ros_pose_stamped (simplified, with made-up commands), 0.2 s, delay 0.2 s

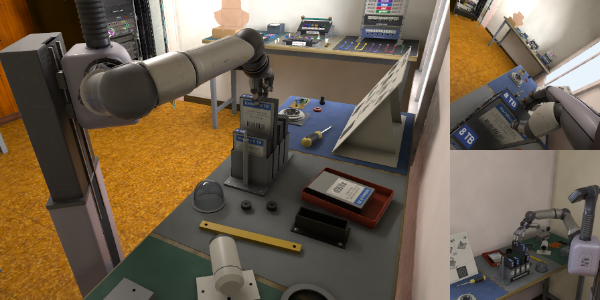R 452 -147 236, 4 10 -99, 62 78 10, 20, tips 13 23 104, 19 55 105, 6 55 105, -8 36 47. Base. Camera 217 -936 554, 15 85 -50, 98 -19 -3
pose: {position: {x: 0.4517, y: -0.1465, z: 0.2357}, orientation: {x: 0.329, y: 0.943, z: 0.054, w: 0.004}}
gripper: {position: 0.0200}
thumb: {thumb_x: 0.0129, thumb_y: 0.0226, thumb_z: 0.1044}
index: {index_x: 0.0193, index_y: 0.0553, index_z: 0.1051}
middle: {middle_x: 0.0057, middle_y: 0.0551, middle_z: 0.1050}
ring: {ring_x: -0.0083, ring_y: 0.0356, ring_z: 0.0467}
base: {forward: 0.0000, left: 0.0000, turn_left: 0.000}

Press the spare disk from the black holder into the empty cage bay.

pose: {position: {x: 0.4509, y: -0.1472, z: 0.2258}, orientation: {x: 0.329, y: 0.943, z: 0.053, w: 0.007}}
gripper: {position: 0.0047}
thumb: {thumb_x: 0.0165, thumb_y: 0.0601, thumb_z: 0.0844}
index: {index_x: 0.0173, index_y: 0.0363, index_z: 0.0976}
middle: {middle_x: 0.0047, middle_y: 0.0365, middle_z: 0.0955}
ring: {ring_x: -0.0083, ring_y: 0.0366, ring_z: 0.0467}
base: {forward: -0.0002, left: 0.0001, turn_left: 0.000}
